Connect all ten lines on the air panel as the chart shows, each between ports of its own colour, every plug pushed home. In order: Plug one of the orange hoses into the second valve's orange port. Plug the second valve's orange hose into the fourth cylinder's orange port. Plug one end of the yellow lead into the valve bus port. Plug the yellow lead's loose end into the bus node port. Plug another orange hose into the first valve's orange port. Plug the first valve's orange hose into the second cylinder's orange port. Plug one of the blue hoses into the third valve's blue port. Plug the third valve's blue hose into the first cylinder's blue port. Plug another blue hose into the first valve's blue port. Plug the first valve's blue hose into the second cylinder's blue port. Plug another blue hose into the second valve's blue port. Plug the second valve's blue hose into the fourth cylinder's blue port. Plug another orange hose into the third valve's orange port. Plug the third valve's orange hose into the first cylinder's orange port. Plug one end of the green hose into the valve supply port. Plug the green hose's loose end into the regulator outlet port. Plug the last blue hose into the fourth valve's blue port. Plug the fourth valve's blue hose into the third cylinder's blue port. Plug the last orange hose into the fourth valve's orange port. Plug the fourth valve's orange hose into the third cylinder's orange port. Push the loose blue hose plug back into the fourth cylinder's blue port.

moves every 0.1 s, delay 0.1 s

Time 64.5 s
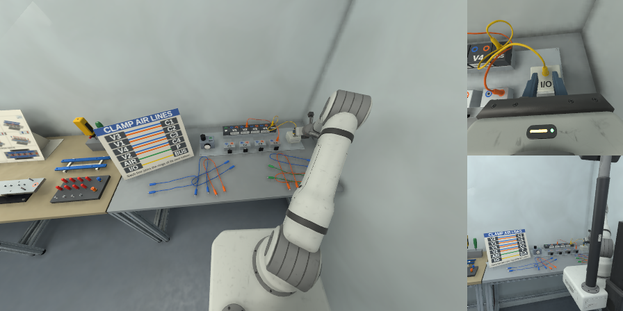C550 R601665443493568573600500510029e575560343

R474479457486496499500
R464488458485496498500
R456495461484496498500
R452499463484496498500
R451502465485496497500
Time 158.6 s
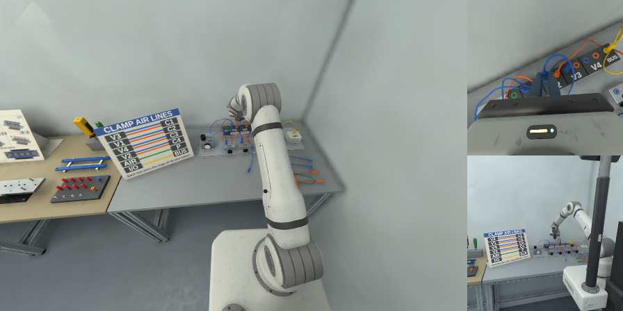C550 R513654462519576562596499472012e519559349

R500503501
hold
hold
hold
hold
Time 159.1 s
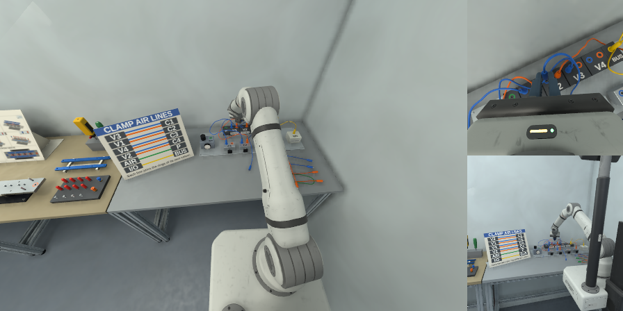C550 R513657463519576562596500472012e519561351

hold
hold
hold
R502499497503500499500
R502499495506500499500
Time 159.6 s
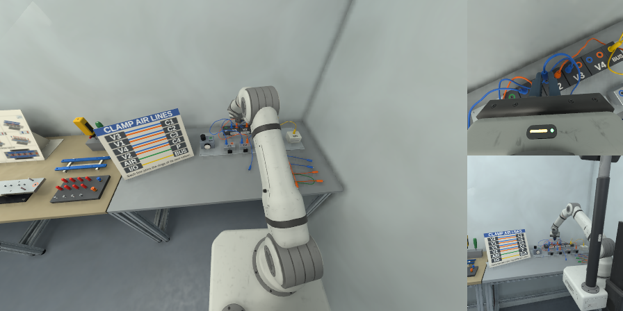C550 R513657463519576562596500472012e519561350

R502498493507500498500
R502498493507500498500
R502499493506500498500
R501500494506500498500
R500506497504500499500
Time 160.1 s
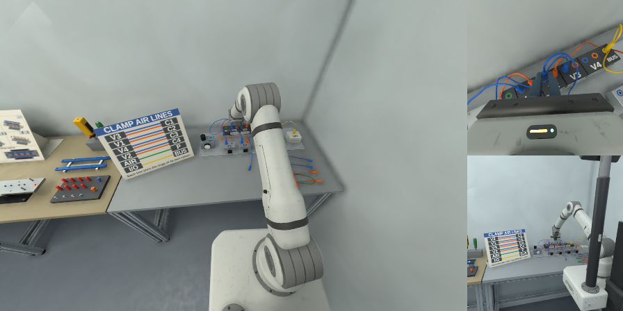C550 R515657460521567571596500472012e518557348

R499513499
R500517500
R500517500
R500515500
R500512500
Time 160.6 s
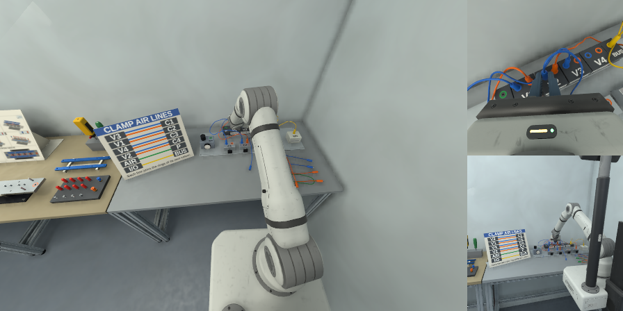C550 R515664459521565573596500472012e518561350

R499507502
R499502505
R498500507
R498500507
R498500506
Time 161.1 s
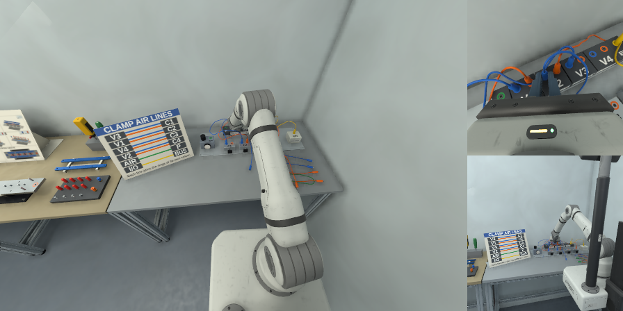C550 R514667461521565573596500472012e517564352

R498500505
R499498503
R500498500
hold
R501501499
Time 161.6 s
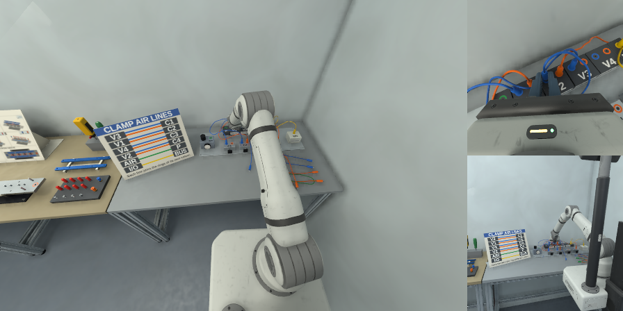C550 R514666463521565573596500472012e517565353

R500503500
R500505500
R500508500
R500511500
R500514500
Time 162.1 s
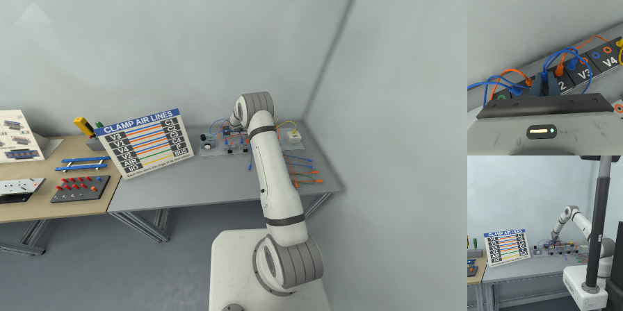C549 R514668463522565573596500472012e517566354

R500517500
R500518500
hold
R500506499
R500499499
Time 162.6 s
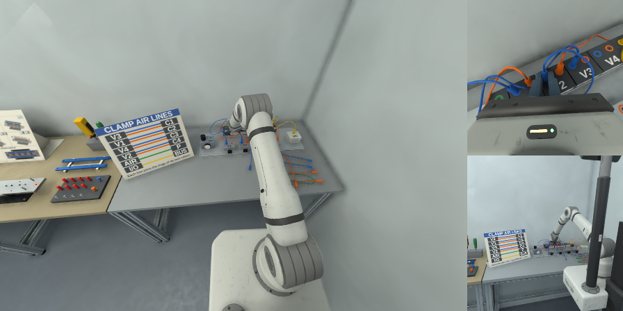C549 R514670464522563574596500472012e516568355

R500497499
hold
hold
R500498499
R500500499500500500510
hold
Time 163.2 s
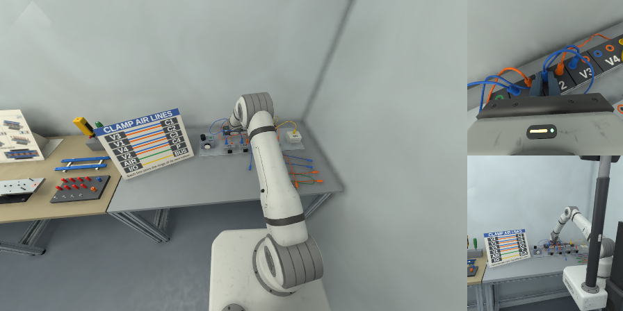C550 R514669463521565573596500472012e517567354

hold
hold
R499498498
R496488488
R493477476500500500507
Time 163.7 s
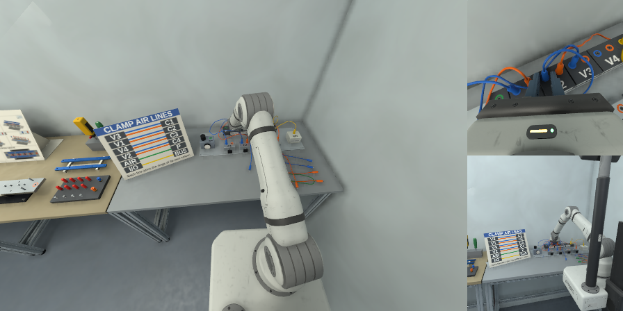C550 R514669463521566572596500472022e517567354

R491468466496499501500
R492466461490499503500
R495469459487499504500
R499475459486498504500
R504482461485498504500
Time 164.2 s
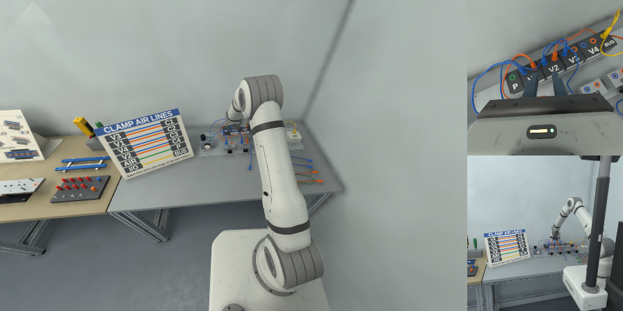C550 R510654446518574565596500473029e517548341

R508487462485499504500
R511493461483499504500
R513497461482499504500
R513503462481499505500
R512508464480499505500
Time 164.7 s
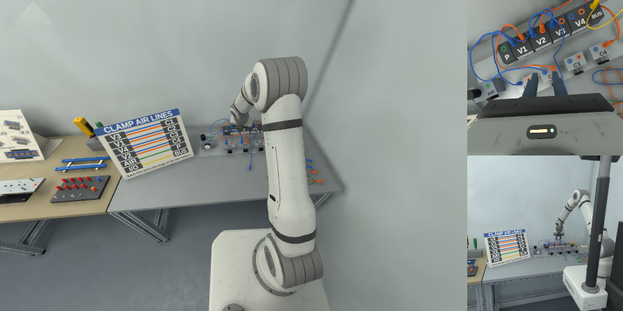C550 R514648427512588545597500475029e523536330

R511514467480499505500
R510517470480499505500
R510519473480499505500
R509520475480499505500
R508521477480500505500
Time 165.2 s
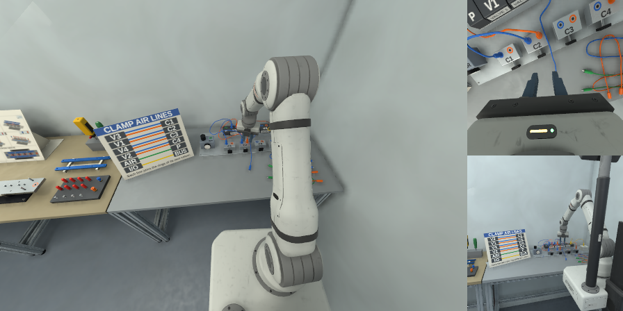C550 R520655408502600509597500478029e528537331

R508521478480500505500
R507521480481499504500
R507522481481499504500
R506523483481500504500
R505524486481500504500
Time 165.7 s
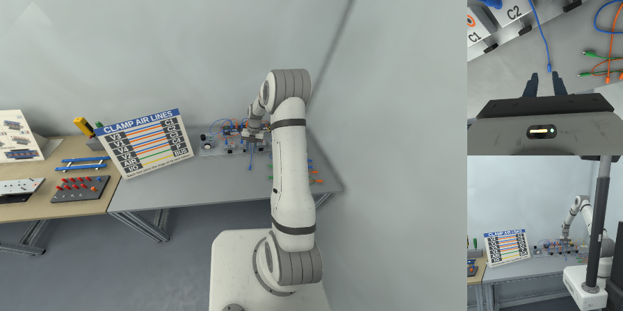C550 R524666397494596474598500479029e532547342

R504525491481500504500
R502524495482500504500
R501516498488500503500
hold
hold
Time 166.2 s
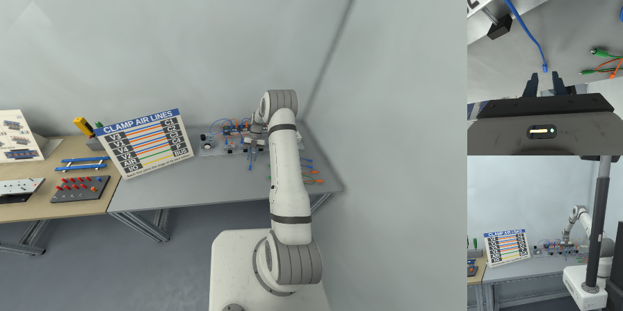C550 R526678392488583445598500479029e534566355

hold
R498504492496500501500
R496508485491500502500
R496511484490500502500
R497511488492500502500
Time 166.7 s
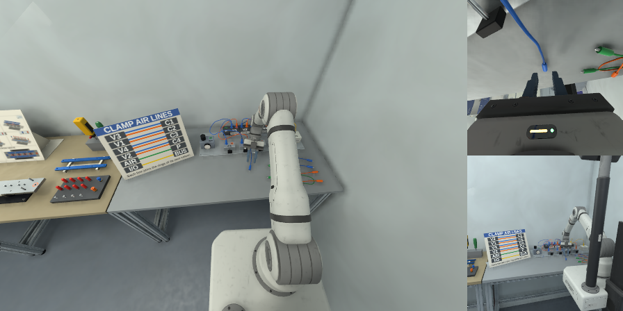C550 R525679389487579440598500479029e534568357

R498511492494500501500
R500511497496500501500
R500511499
R500509500
hold
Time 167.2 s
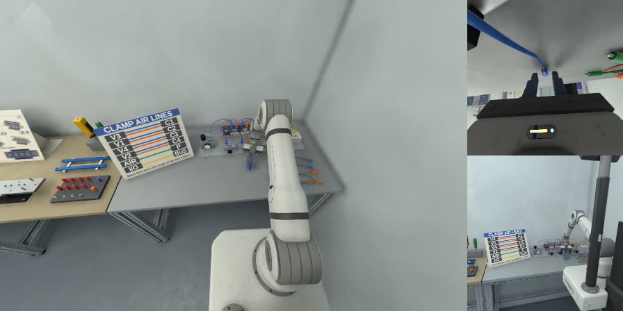C550 R524685386485572433598500479029e535576360

R500501500
R500500500500500500471
hold
hold
hold
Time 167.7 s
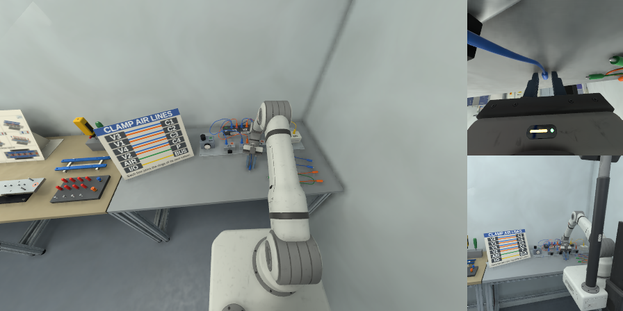C550 R524687386485572432598500479022e534577360

hold
hold
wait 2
R500484503501500500500
R500467507503501499500
R501454510506501499500
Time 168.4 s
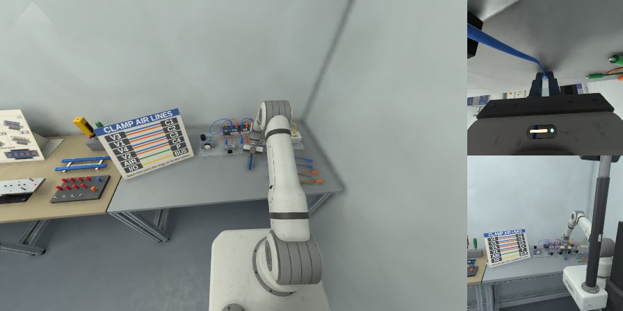C550 R524684386485572433598500479012e534575360

R503450512509501499500
R508449515511501498500
R513449518513501497500
R517451520515501497500
R519453521517501497500
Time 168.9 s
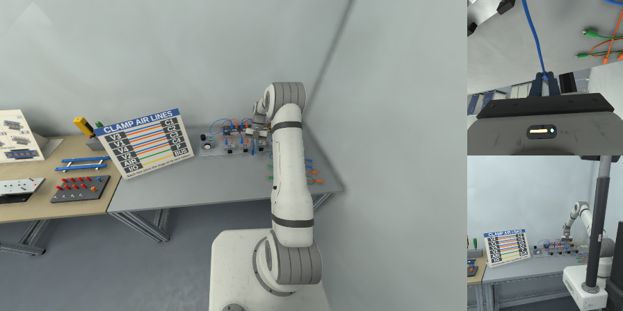C550 R527659394486584447597501477012e536555349

R521456521519500497500
R522459521519500496500
R522465522519501496500
R522471524519501496500
R524479525519501496500
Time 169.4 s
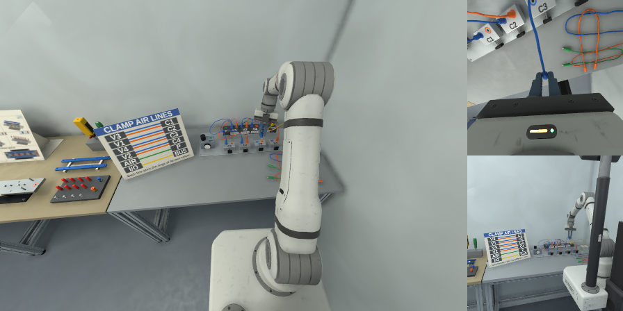C550 R538637405491597478597503476012e540539334

R525487526519501496500
R524497526520501496500
R523505526520500496500
R521512524520500496500
R520517521519501496500
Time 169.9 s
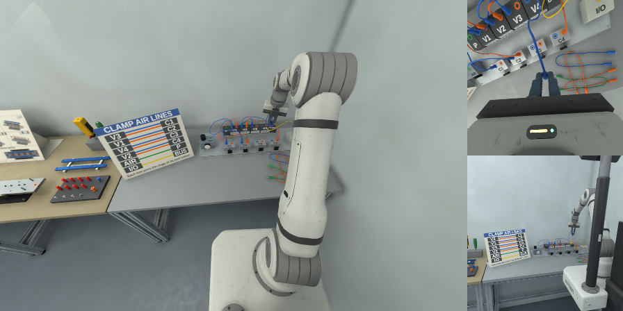C550 R550632419498599513597505477012e543534328

R518520519519501496500
R516522518520501496500
R514525516520502496500
R512527514519502496500
R507527511516501496500
